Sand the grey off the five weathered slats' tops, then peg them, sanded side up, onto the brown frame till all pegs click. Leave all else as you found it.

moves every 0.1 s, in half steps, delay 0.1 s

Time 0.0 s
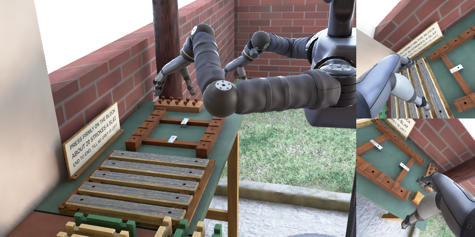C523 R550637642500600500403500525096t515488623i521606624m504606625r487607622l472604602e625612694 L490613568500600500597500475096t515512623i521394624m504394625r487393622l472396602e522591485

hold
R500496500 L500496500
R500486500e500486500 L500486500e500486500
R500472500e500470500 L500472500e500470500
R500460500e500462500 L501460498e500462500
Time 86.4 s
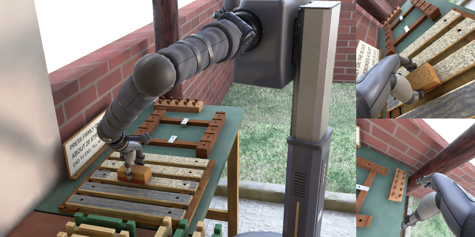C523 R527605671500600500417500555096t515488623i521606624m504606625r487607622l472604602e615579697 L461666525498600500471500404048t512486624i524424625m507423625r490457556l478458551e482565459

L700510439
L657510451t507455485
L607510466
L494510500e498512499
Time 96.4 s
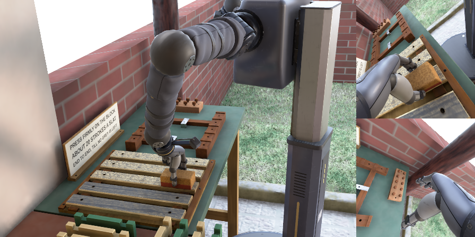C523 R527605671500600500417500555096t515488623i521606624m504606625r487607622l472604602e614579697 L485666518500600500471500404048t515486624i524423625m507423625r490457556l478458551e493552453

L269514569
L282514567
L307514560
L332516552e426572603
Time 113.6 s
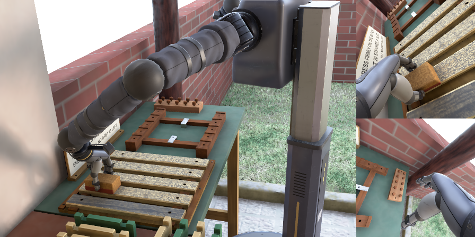C523 R527605672500600500417500555096t515488623i521606624m504606625r487607622l472604602e615579697 L436666514499600500471500404048t513486624i524423625m507423625r490457556l478458551e476570465

L715512433e596420435
L725512431e596424451
L711510438
L665510448
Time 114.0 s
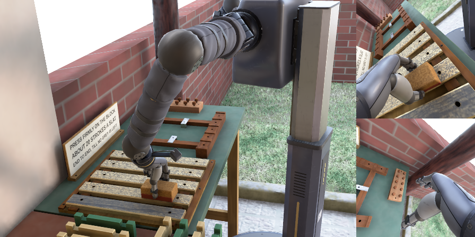C523 R526605672500600500417500555096t515488623i521606624m504606625r487607622l472604602e614579697 L482666500499600500471500404048t513486624i524423625m507423625r490457556l478458551e497552451

L529510488
L391510530
L303512558
L269514569
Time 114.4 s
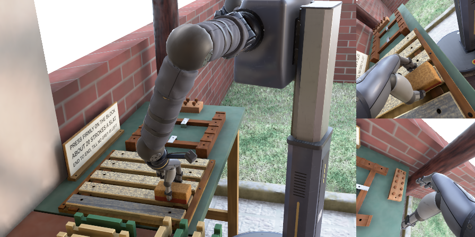C523 R527604671500600500417500555096t515488623i521606624m504606625r487607622l472604602e614579697 L481666500500600500471500404048t515486624i524423625m507423625r490457556l478458551e501549449

L274514570
L288514567
L311514558
L342516550
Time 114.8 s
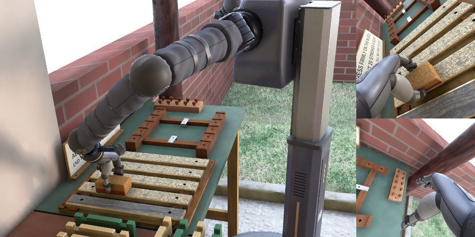C523 R527605671500600500417500555096t515488623i521606624m504606625r487607622l472604602e615579697 L434666514500600500470501404048t516486624i524423625m507423625r490457556l478458551e479567462

L378516539
L476514509
L574514477
L639514454
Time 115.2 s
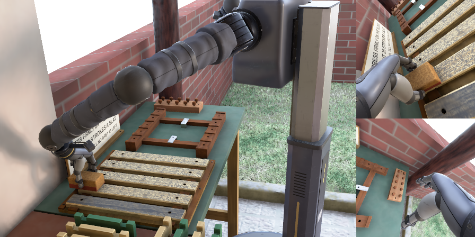C523 R526605672500600500417500555096t515488623i521606624m504606625r487607622l472604602e615579697 L419666519500600500471500404048t513486624i524423625m507423625r490457556l478458551e468576475

L676514442
L699512437t507455485
L718512433e591418439
L728512431e596424451
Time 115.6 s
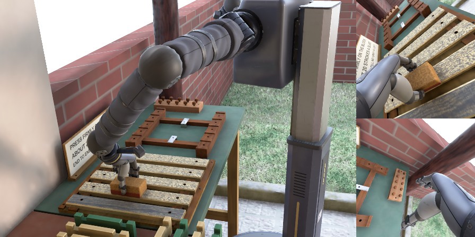C523 R527605671500600500417500555096t515488623i521606624m504606625r487607622l472604602e615579697 L458666507499600500471500404048t513486624i524423625m507423625r490457556l478458551e486560457

L710510436e580444469
L662510448e554462484
L529510488e500494500
L393510531t505455485
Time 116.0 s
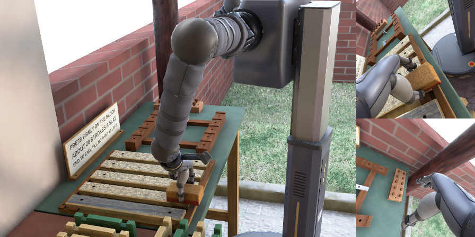C523 R527605671500600500417500555096t515488623i521606624m504606625r487607622l472604602e614579697 L496666495499600500471500404048t514486624i524423625m507423625r490457556l478458551e504546449

L304512560
L269514569
L272514569
L289514565
